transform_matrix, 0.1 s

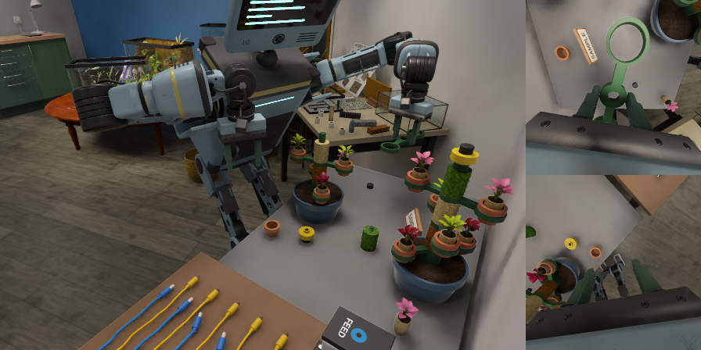R 382 -257 987, 1 0 -100, -32 -95 0, 63. L 514 248 967, 0 0 -100, -100 -8 0, 44. Base. Camera 1002 -637 1373, -71 50 -50, 59 81 -2
right matrix: 0.949 -0.316 0.010 0.382 -0.316 -0.949 -0.001 -0.257 0.010 -0.002 -1.000 0.987; gripper: 0.063
left matrix: 0.085 -0.996 -0.003 0.514 -0.996 -0.085 0.004 0.248 -0.004 0.003 -1.000 0.967; gripper: 0.044
base: 0.000 0.000 0.000

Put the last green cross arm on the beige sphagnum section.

right matrix: 0.949 -0.316 0.010 0.382 -0.316 -0.949 -0.001 -0.257 0.010 -0.002 -1.000 0.988
left matrix: 0.041 -0.999 -0.002 0.483 -0.999 -0.041 0.004 0.210 -0.004 0.002 -1.000 0.991; gripper: 0.036
